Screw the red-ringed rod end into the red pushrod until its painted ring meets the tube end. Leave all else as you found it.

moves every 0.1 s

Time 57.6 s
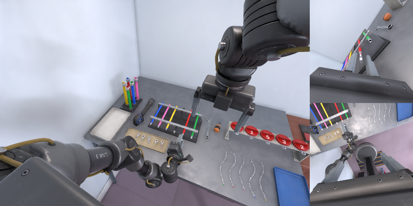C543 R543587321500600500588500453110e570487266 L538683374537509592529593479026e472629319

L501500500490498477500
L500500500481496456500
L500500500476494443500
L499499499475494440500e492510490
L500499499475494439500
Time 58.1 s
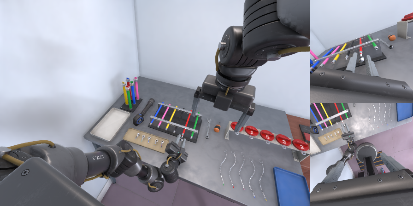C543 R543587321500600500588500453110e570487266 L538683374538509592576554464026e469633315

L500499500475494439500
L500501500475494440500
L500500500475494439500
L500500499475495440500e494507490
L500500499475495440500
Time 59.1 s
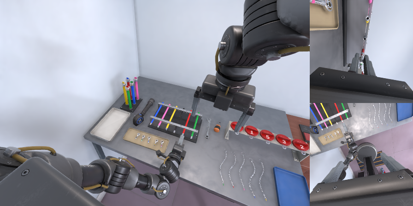C543 R543587321500600500588500453110e570487266 L538683374538509592513401504015e463640305

L500501500500500500500
hold
L500501500502500504497
L500501500509502523504e502496508
L500501500518504544500
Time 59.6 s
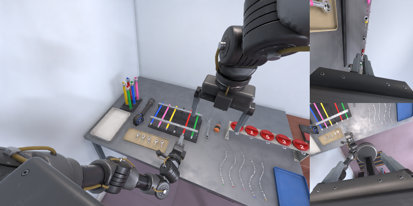C543 R543587321500600500588500453110e570487266 L538683374537509592522402500009e464640306

L500501500524506558500
L500501500526506561500
L500501500526506562500e507491513
L500501500526506561500
L500501500526506562500
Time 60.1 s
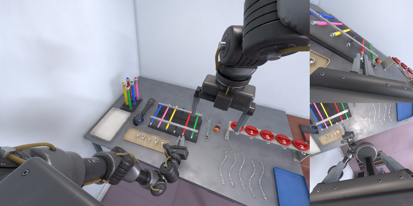C543 R543587321500600500588500453110e570487266 L538683374538509592590473466009e466636312

L500501500525506561500
L500501500526506562500e509489513
L500501500526506562500
L500501500526506561500
L500501500524505557517
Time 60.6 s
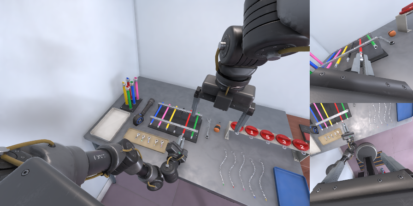C543 R543587321500600500588500453110e570487266 L538683374538509592567566466009e470631317

L499501500516504539500
L499501500507502518500
hold
L500500500499500497500
L500499500491498477500
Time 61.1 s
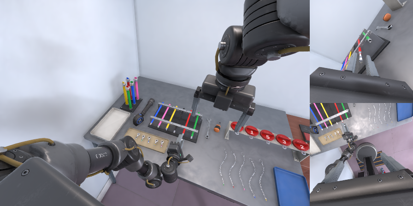C543 R543587321500600500588500453110e570487266 L538683374538509592531593478026e471629319

L500500500481496456500
L500500500475494442500e493509491
L500500500475494440500
L500499499475494439500
L500500499474494439500
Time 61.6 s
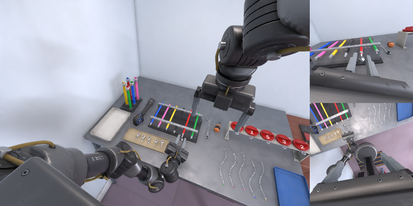C543 R543587321500600500588500453110e570487266 L538683374538509592589524461026e468634314

L500500499474494439500
L500500500475494440500e495508489
L499500500475494441500
L500500500475494440500
L500500500475494439500
